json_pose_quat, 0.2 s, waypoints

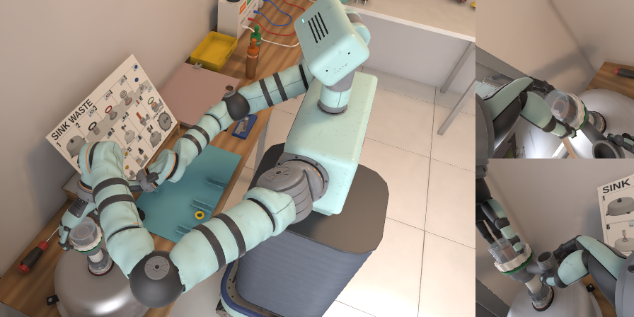R 467 341 1007, 0 91 -42, 100 0 0, 24, tips 13 17 105, 18 53 105, 4 55 105. L 465 421 1060, 0 0 -100, -22 -98 0, 72, tips 13 3 104, 20 -81 105, 5 -81 105. Base. Camera 30 681 1839, 19 -61 -77, -93 -37 6
{"right": {"position": [0.467, 0.341, 1.007], "rotation": [0.381, -0.597, -0.596, -0.379], "gripper": 0.024, "thumb": [0.013, 0.017, 0.105], "index": [0.018, 0.053, 0.105], "middle": [0.004, 0.055, 0.105]}, "left": {"position": [0.465, 0.421, 1.060], "rotation": [0.000, -0.994, 0.111, 0.000], "gripper": 0.072, "thumb": [0.013, 0.003, 0.104], "index": [0.020, -0.081, 0.105], "middle": [0.005, -0.081, 0.105]}, "base": [0.000, 0.000, 0.000]}

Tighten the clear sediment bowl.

{"right": {"position": [0.467, 0.342, 1.007], "gripper": 0.009, "thumb": [0.015, 0.030, 0.102], "index": [0.018, 0.044, 0.103], "middle": [0.004, 0.052, 0.104]}, "left": {"position": [0.465, 0.422, 1.060], "rotation": [0.000, -0.994, 0.111, 0.001], "middle": [0.005, -0.082, 0.105]}}
